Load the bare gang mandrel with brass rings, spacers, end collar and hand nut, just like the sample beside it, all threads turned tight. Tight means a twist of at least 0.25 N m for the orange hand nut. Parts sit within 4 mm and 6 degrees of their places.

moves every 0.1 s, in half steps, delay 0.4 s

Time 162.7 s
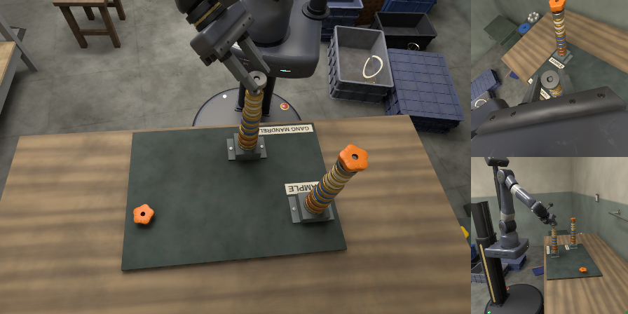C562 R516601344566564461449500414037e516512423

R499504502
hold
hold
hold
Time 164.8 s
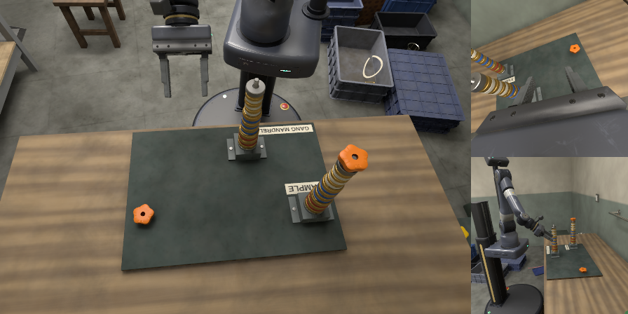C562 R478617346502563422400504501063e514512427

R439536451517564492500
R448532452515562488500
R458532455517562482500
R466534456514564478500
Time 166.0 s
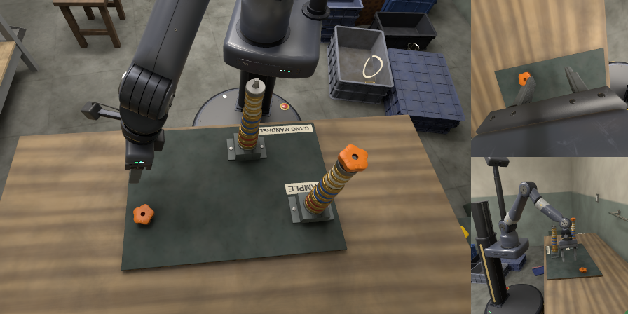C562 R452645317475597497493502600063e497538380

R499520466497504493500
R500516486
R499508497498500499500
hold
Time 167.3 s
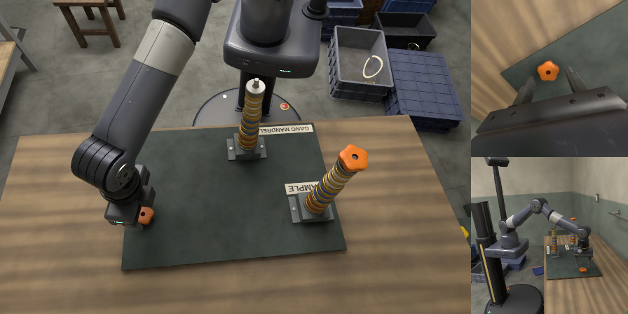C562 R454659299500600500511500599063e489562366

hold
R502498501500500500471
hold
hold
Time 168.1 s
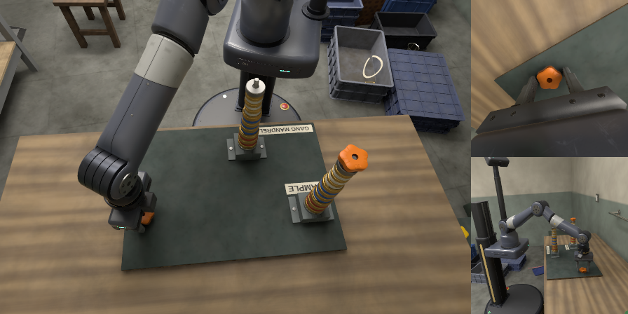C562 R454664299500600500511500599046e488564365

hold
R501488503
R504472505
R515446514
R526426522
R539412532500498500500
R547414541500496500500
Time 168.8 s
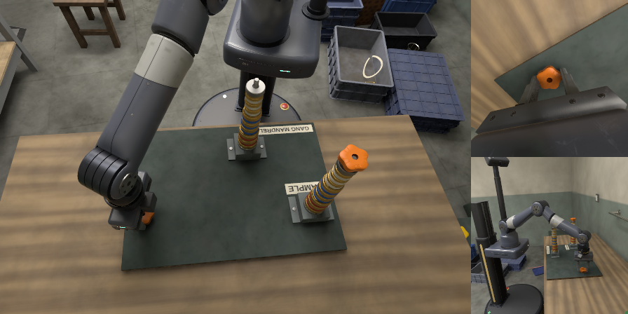C562 R454662299500600500511500599044e489562365

R554414545500486500500
R556416546501472498500
R556418549503458499500
R560420551503448499500
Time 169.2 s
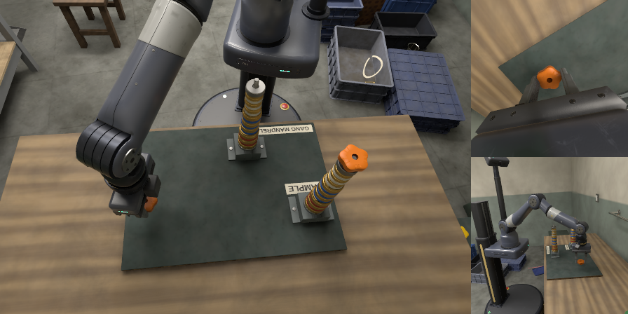C562 R461646304500600500510500599044e495546373

R561422552501442498500
R560422554501440498500
R560424554500440500500
R559424553500440500500
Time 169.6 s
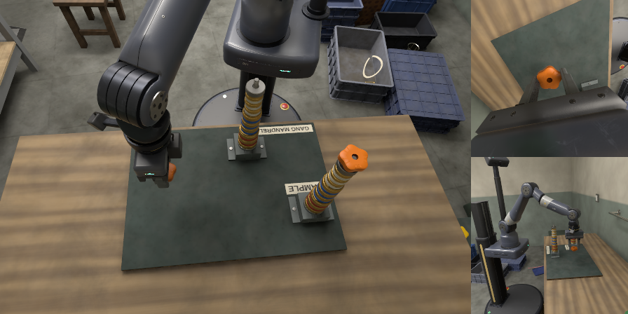C562 R473628314500600500486500599044e505530386

R559424556503436499500
R561428557503438499500
R563432558501450498500
R565438562501464498500
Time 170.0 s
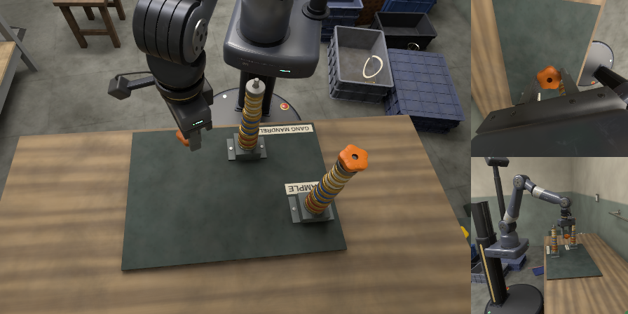C562 R486612325500600499444500583044e514519402

R571452563501480498500
R574470563
R563494553
R549512539500500500500
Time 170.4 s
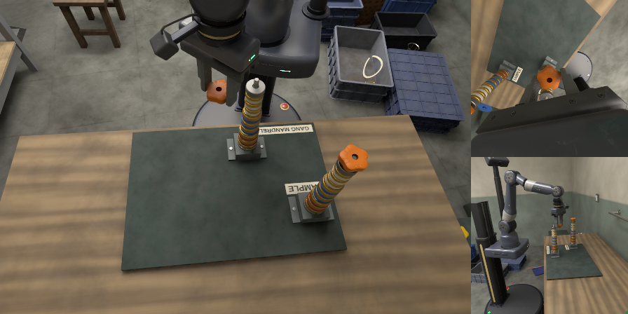C562 R500596338500600500415500553044e522512419

R529518521
R512514508
R502508501
hold
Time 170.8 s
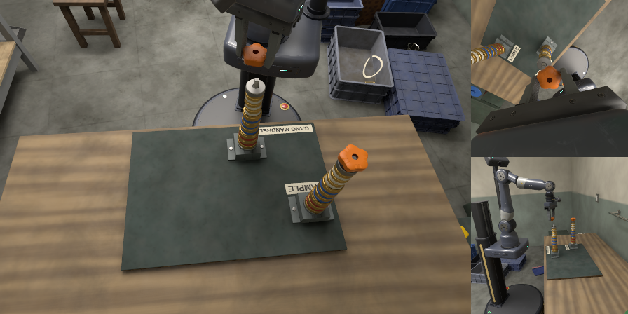C562 R515592350500600500412500548044e526510432

R499500502
hold
R498500499
R493500488
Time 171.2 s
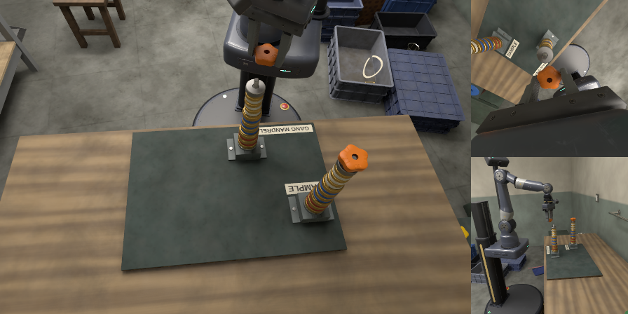C562 R518594352500600500412500548044e526510433

R488502478
R484504473
R484508473
R489510481
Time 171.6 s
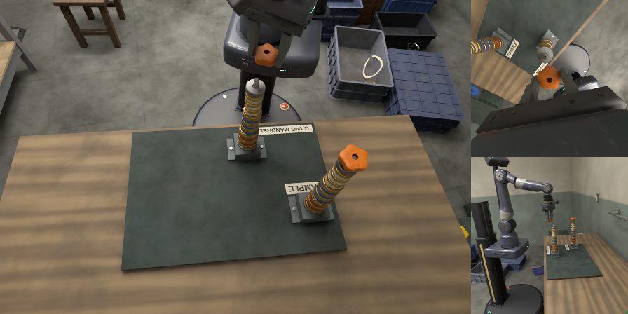C562 R518595352500600500412500548044e526511432

R492514490
R497512498
R500514500
R500516500
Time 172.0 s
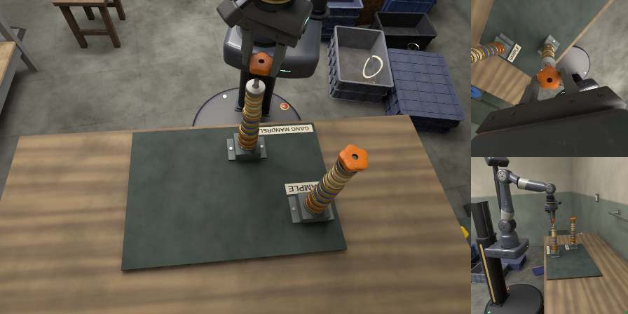C562 R515596346500600500412500548044e525511427

R499518502
R499514502
R499508502
hold
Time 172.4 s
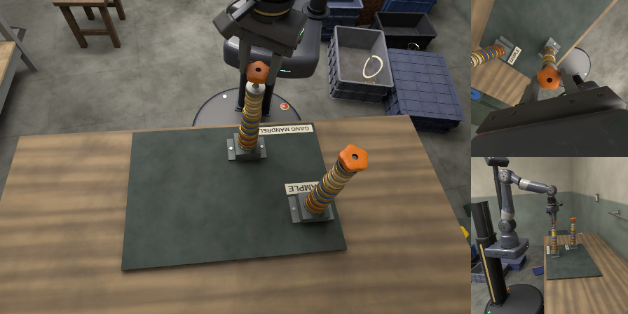C562 R514599345500600500412500548044e525511424

hold
R499502502500548500500
R499502502500598500500
R499502502500616500500
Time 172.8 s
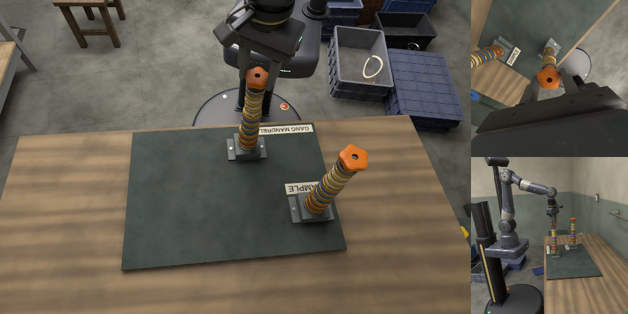C562 R514602345500600500412500548044e525512423

R499502502500620500500
R499502502500618500500
R499502502500618500500
R501502503499620502500
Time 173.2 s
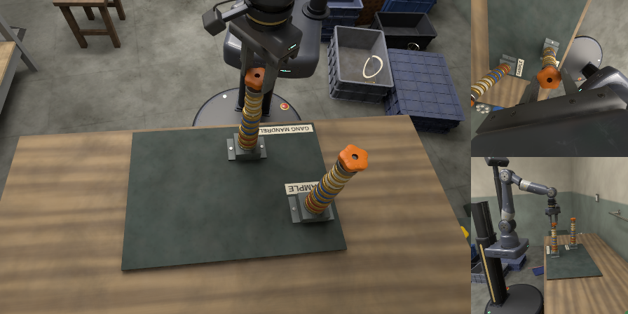C562 R514602345500600500453500588044e525512423

R501502503499620502500
R499502502499618502500
R499502502499618502500
R499502502499620502500
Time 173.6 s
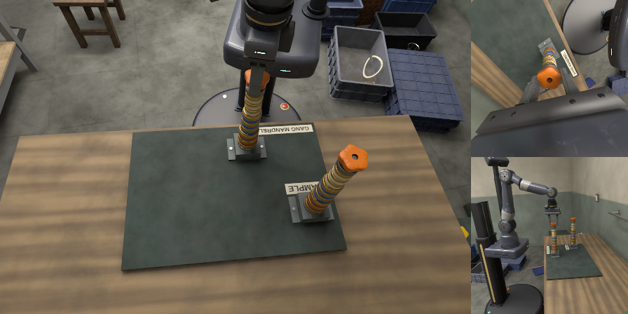C562 R514602345500600500528500596044e525512423

R499502502499618502500
R498502503499618502500
R498502503499620502500
R499502502499618502500
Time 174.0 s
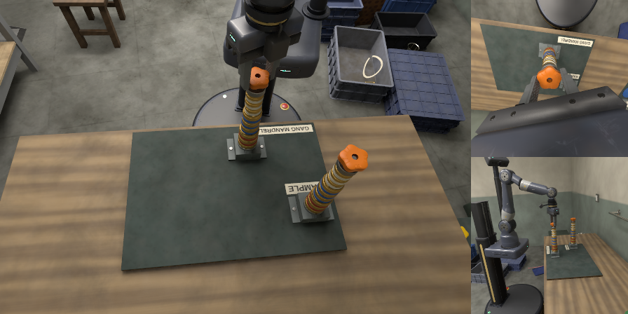C562 R514602345500600500593499538044e525512423

R499502502499618502500
R499502502499618502500
R497502501501618503500
R497502501502618501500
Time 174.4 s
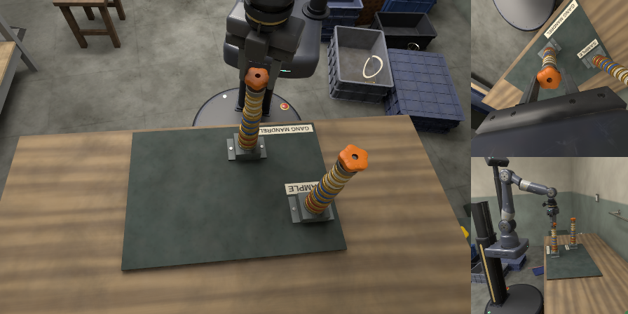C562 R514602345501600500582499443044e525512423

R498502503499618502500
R498502503501620503500
R499502502502618501500
R499502502502620501500
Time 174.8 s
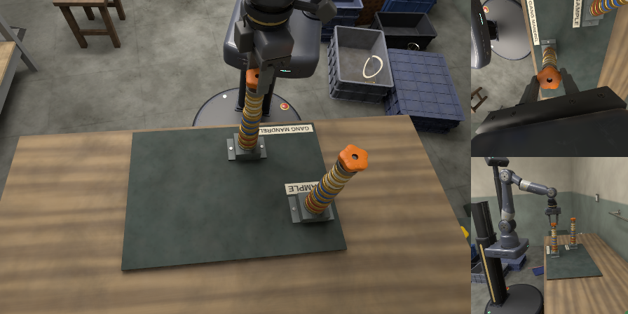C562 R514602345501600500508500400044e525512423

R498502503502616501500
R498502503502592501500
R501502503502568501500
R501502503502544501500
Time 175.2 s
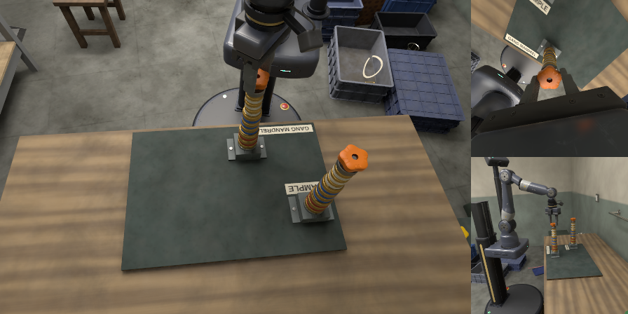C562 R514602345500600500427500432044e525512423

R499502502500528500510
R498502503500514500500
hold
hold
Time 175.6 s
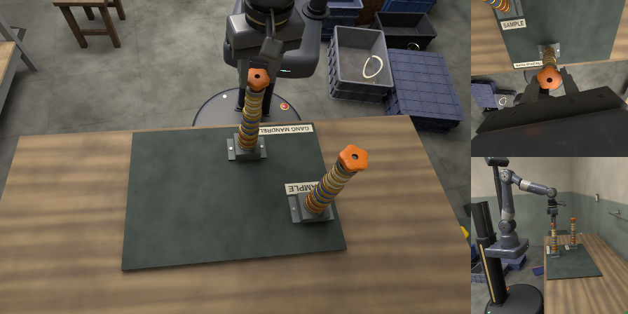C562 R514602345500600500402500479044e525512423

hold
hold
hold
hold
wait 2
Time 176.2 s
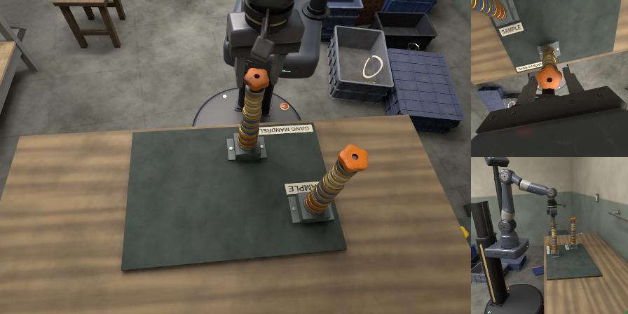C562 R514602345500600500401500485054e525512423

R500500500500452500500
R500500500502404501500
R499500502502386501500
R499500502501384498500
R499500502501384498500
R497500501500384500500
R499500502500384500500
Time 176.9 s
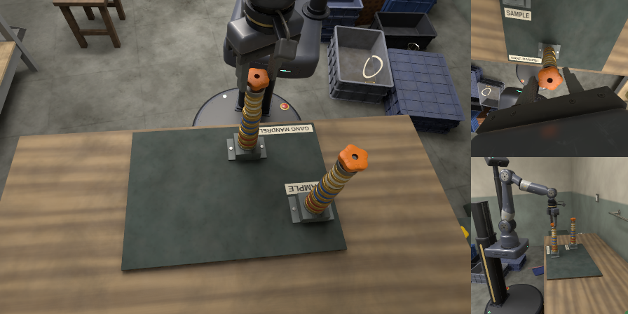C562 R514602345499600500425500434054e525512423

R499498502502386501500
R499498502502386501500
R500500500501384498500
R500500500501386498500
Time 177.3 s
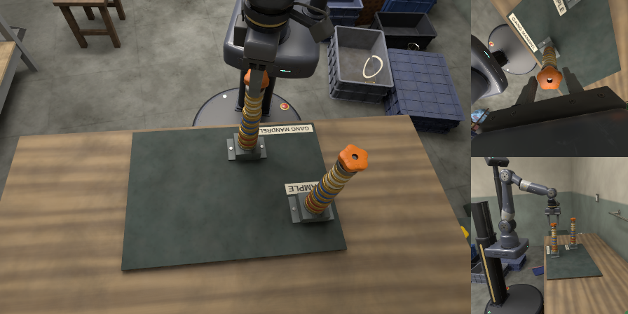C562 R514602345500600500503500400054e525512423

R499500502500386500500
R499500502500386500500
R499498502502384501500
R499498502502384501500
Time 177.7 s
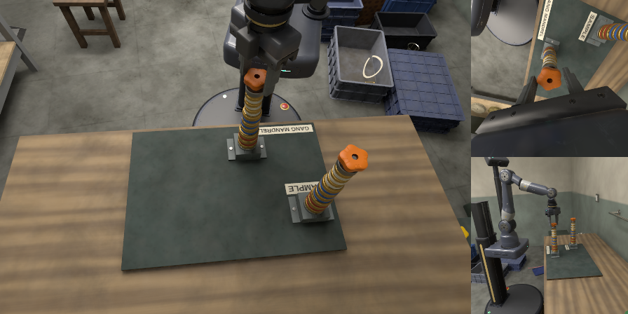C562 R514602345500600500572500431054e525512423

R499500502500384500500
R499500502500384500500
R500500500502386501500
R500500500502386501500
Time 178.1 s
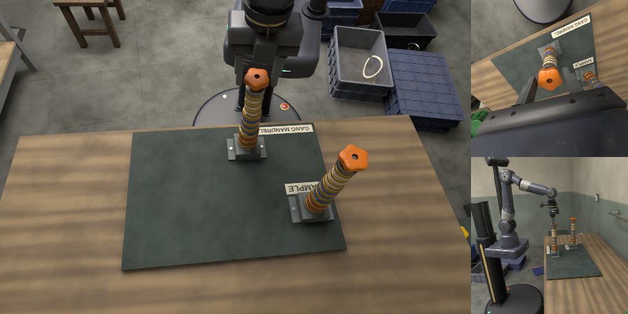C562 R514602345500600500598500521054e525512423

R499500502501384498500
R499498502501382498500
R497498501500386500500
R500500500500386500500
